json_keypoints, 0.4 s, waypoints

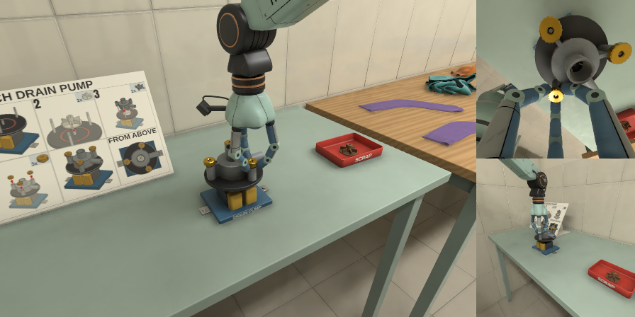R 424 250 132, 0 -1 -100, 69 -73 0, 20, tips 0 -17 147, 16 9 147, -16 9 147. Camera -51 311 422, 86 -6 -51, -10 -99 -5
{"arm": {"points": [424.0, 250.5, 252.1, 409.7, 264.3, 132.0, 437.3, 234.9, 132.1], "thumb": [0.0, -17.4, 147.0], "index": [16.0, 9.5, 146.5], "middle": [-16.1, 9.1, 146.6]}}

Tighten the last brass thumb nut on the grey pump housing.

{"arm": {"points": [424.6, 250.2, 251.9, 420.5, 260.4, 131.8, 428.0, 238.3, 132.0], "thumb": [0.0, 0.5, 137.5], "index": [-4.7, -3.4, 132.8], "middle": [4.6, -2.7, 132.9]}}
